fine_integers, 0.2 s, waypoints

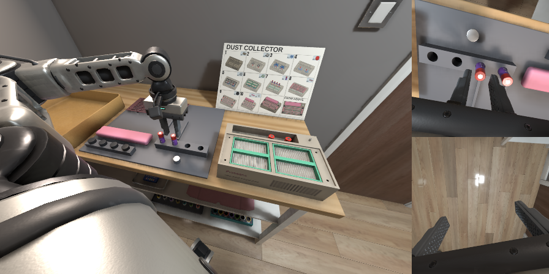R 398 -479 1091, 0 0 -100, 77 64 0, 110. L 313 350 910, 0 0 -100, -40 92 0, 30. Base. Head 37 44. Camera 105 50 1221, 57 44 -69, 61 -79 0
39802,-47925,109052,-13265,-28446,-57,11000,31308,34967,90966,-6435,30731,26,2979,0,0,0,6534,7664

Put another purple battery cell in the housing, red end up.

39810,-47920,109052,-13264,-28445,-56,11000,31303,34895,89609,-6431,30719,22,2979,-3,0,0,6527,7664
